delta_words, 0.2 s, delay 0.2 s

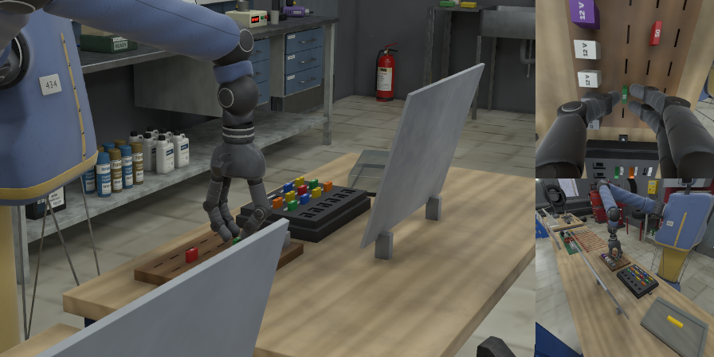R -52 565 1623, 0 100 1, -87 -1 50, 12, tips 0 -18 177, 15 17 178, -15 17 178. Base. Camera 624, 0 27 96, 100 -1 0

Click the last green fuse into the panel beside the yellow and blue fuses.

R down 10 tipaway 0 close 1t500500500i500500500m500500500 B500500500
